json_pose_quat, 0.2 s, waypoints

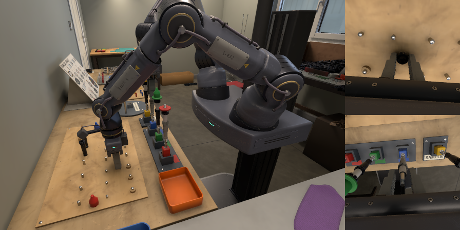R 375 -104 968, 0 0 -100, 0 -100 0, 27. L 547 59 780, 0 0 -100, -1 -100 0, 23. Base. Camera 531 612 1230, -29 -84 -45, -94 33 0
{"right": {"position": [0.375, -0.104, 0.968], "rotation": [0.002, -1.000, 0.002, 0.000], "gripper": 0.027}, "left": {"position": [0.547, 0.059, 0.780], "rotation": [0.002, -1.000, 0.004, 0.001], "gripper": 0.023}, "base": [0.000, 0.000, 0.000]}

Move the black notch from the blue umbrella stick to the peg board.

{"right": {"position": [0.375, -0.104, 0.955], "rotation": [0.002, -1.000, 0.002, -0.001]}, "left": {"position": [0.547, 0.059, 0.779], "gripper": 0.019}}
